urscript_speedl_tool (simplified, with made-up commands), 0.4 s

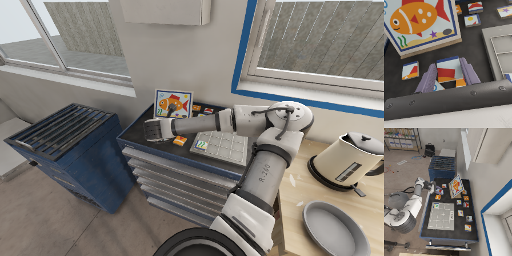R -81 441 511, 17 60 78, 98 1 -22, 49. Base. Camera 1468, 0 66 75, 100 0 0

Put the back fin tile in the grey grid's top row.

speedl(in_tool([0.026, 0.231, 0.031, -0.08, 0.00, 0.05]), a=5)
rq_move(165)
set_base([0.000, 0.000, 0.000])
